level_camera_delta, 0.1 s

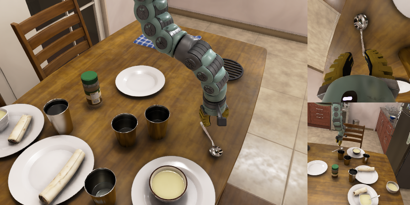R 194 636 589, 14 98 13, -96 17 -24, 30. Camera 754, -1 69 73, 100 1 0

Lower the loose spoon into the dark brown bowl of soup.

R500520500500500500498
